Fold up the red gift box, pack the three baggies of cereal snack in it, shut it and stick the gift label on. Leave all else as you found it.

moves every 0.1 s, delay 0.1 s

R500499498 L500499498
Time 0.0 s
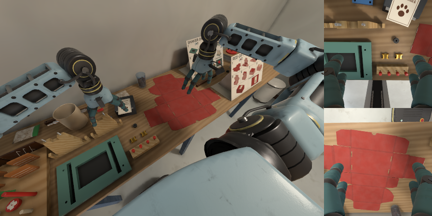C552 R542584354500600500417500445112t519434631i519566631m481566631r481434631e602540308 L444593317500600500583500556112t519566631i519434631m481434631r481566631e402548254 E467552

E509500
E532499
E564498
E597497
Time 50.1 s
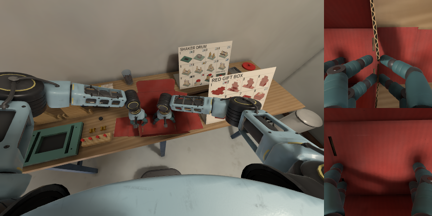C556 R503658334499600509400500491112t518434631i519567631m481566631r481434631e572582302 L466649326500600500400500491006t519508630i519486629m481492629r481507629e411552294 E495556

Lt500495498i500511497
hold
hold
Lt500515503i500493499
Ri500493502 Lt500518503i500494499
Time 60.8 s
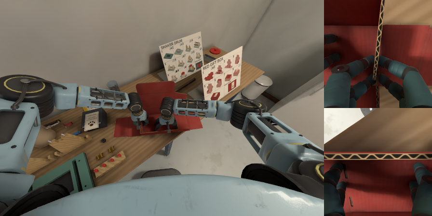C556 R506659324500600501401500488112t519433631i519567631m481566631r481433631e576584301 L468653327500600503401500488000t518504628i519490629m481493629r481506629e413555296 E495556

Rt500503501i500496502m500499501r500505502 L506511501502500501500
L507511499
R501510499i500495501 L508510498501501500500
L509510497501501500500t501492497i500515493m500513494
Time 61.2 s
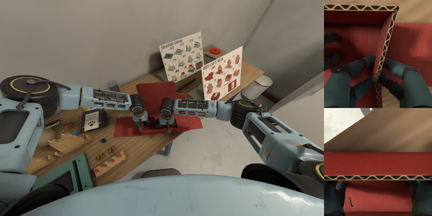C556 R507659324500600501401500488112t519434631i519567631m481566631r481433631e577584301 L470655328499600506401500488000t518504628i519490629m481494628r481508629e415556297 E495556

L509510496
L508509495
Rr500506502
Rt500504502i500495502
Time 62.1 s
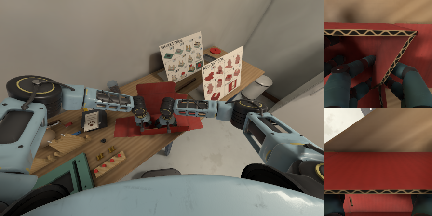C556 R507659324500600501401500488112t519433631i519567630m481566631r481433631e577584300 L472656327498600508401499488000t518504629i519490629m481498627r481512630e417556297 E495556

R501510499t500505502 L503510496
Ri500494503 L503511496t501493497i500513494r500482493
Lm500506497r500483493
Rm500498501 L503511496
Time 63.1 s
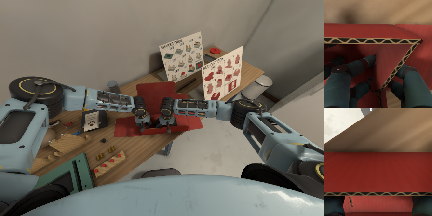C556 R507659324500600500401500488112t519434631i519566631m481566631r481433631e577584301 L472657327499600507401500488000t518504629i519490629m481498627r481512630e418557297 E495556

Rr500508503 L502509497
L502510497
Rt500505502m500497501 L502510497502500500500
L503510496505500500500
L503510496509501501500
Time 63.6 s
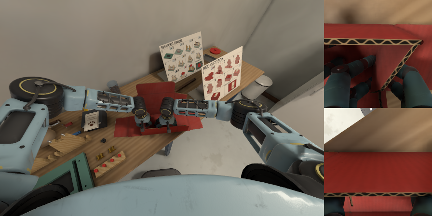C556 R507659324500600501401500488112t519434631i519566631m481566632r481434631e577584301 L472657327499600508401500488000t518504629i519490629m481498627r481512630e417557297 E495556

L503509496511501501500
L503509496510501501500
Rt500506502m500497501 L502510497
Ri500493503m500497501r500508503 L502511497
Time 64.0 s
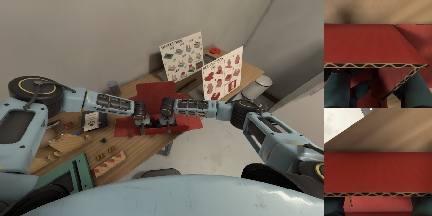C556 R507659324500600501401500488112t519433631i519566631m481566631r481433631e577584301 L472658327497598518401500488000t518505629i519490629m481497627r481511630e417557297 E495556

Rt500506501m500497500
hold
hold
Rr500509503
hold
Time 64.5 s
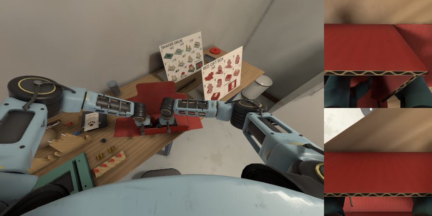C556 R507659324500600501401500488112t519435631i519567631m481566630r481434631e577584301 L472657327497598520401500488000t518505629i519491628m481496628r481511630e417557297 E495556

Ri500492503m500497502
Rt500515501i500485501m500485501r500515501
Rt500514501i500487500m500486501r500513500
Rt500514500i500487500r500513500
Rt500515501i500485501m500485501r500514501
Rt500504502i500483502m500483502r500516502
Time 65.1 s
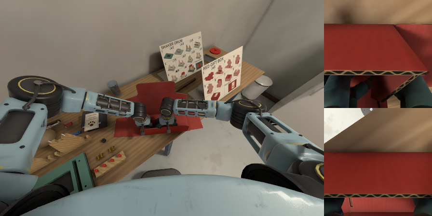C556 R507659324500600501401500488107t519440629i519563629m481563629r481438629e577584301 L472657327498598520401500488000t518505629i519490628m481496628r481511630e417557297 E495556

Rt500503502i500482502m500482502r500517502
Ri500482502m500482502r500517502
Ri500482502m500482502r500506502
Ri500482502m500482502
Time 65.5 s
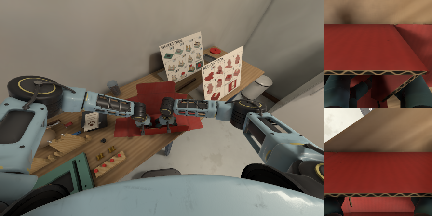C556 R506659324499600500401499488100t519440630i519556629m481556629r481440629e577584301 L472657327498598520401500488000t518505629i519490628m481496628r481511630e417557297 E495556

Ri500482502m500483502r500506502
Ri500483502m500483502r500506502
Rt500504502i500483502m500483502r500506502
hold
Rr500506502
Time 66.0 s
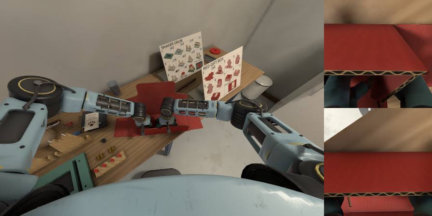C556 R506659324498600500401498488097t519438630i519551630m481551630r481438629e577584301 L473658327498598520401500488000t518505628i519490628m481496628r481511630e417557297 E495556

Rt500504501i500485501
Rt500504501i500497501m500497501
Rt500511503i500486502m500486502r500516504
Rt500518504i500475500m500475500r500528504
Rt500524504i500465498m500466498r500536503
Rr500534502
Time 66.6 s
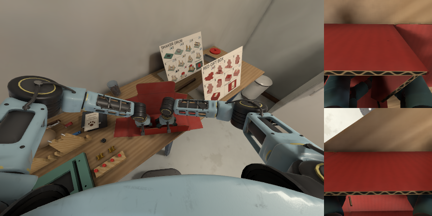C556 R506659324499600501401499488090t519441631i519547631m481546631r481443631e577584301 L472658327497598520401500488000t518505628i519490628m481496628r481511630e417557297 E495556

R501508502r500531501 L502512498
R499501507i500481498
R502491515499501502500t500517501m500496499
R507478524499501505500
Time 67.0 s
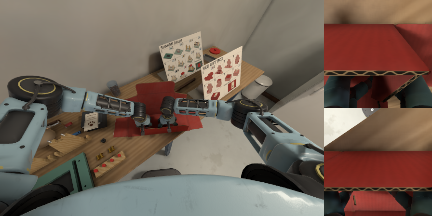C556 R508658325501600500401501488058t519449633i519523629m481518629r481454632e577583301 L472657327497598520401499489000t518505628i519491628m481496628r481511630e417557297 E495556

R524472527498501511500t500520496i500486495m500489496r500525493
R545473523497500518500t500520495i500483494m500484494r500522492
R559481518497500525500t500500498i500502503m500502503r500503500 L502511497
R548490512498500521500t500504501r500498503
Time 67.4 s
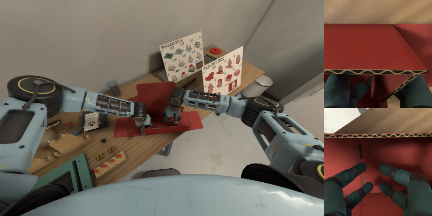C556 R516650332488599498401488489016t519476630i519508625m481508625r481486627e586580299 L473657326498598520401500489000t518505628i519490628m481496628r481511630e417556297 E495556

R529496507
Rt500503500i500500501m500500501r500502500
R504500501t500509497i500488496m500487496r500515495
Rt500505500i500502501m500502501r500500501
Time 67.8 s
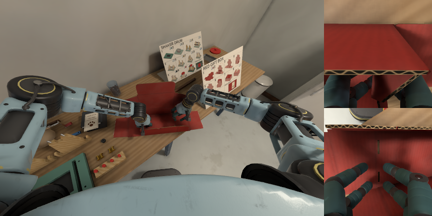C556 R524649334473596496404473490023t519476631i519515630m481515630r481483630e599578292 L472657326497598520401500489000t518505628i519491628m481496628r481511630e417556297 E495556

hold
R501500500t500501501m500508502r500493502
R506499501500500503500
R513499504500500507500r500498500
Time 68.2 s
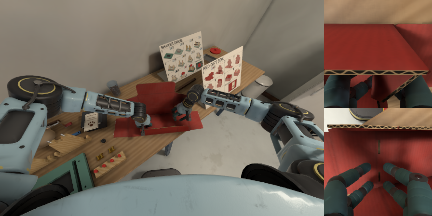C556 R525648334473596496404473490019t519481631i519517631m481517631r481483631e599578292 L472657326497598520401500489000t518505628i519491628m481496628r481511630e417556296 E495556

R519498505499500510500
R524499506499500512500
R533501509498500519500
R544505512497500527500
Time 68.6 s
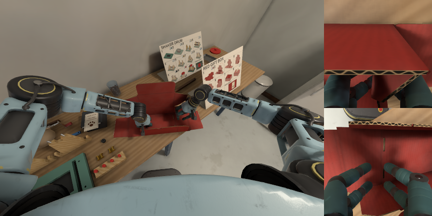C556 R530648336463593496408463490020t519482631i519518631m481518631r481482631e603577288 L472657326497598520401500489000t518505628i519491628m481496628r481511630e417556296 E495556

R547508521497500532500
R543509530498500532500
R526509536499501526500
R507509538500501519500
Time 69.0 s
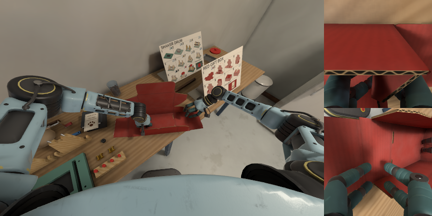C556 R543650343436576491424435492020t519482631i519518631m481518631r481482631e607579282 L472657326497598520401499489000t518505628i519491628m481496628r481511630e417556297 E495556

R487507528500501511500
R474504514500500505500
R473502495
R480501479e510499491
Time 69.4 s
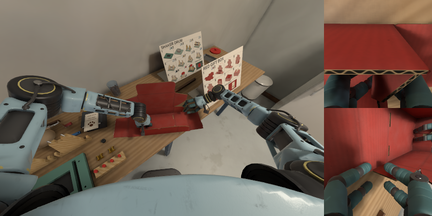C556 R540651351426567491434426493020t519482631i519518631m481518631r481482631e599585287 L472657326497598520401500489000t518505628i519491628m481496628r481511630e417556296 E495556

R486501469
R487500464
R483500465
R477500468 L501510498
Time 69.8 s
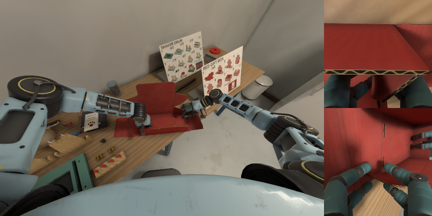C556 R535652342426567492433426493020t519482631i519518631m481517630r481482631e603584283 L472658326497598520401500489000t518505628i519491628m481496628r481510630e417556296 E495556

R470500475500502501500 L501511498
R465500482500504500500m500502501
R462499491500507500500
R461499500500509501500m500503502
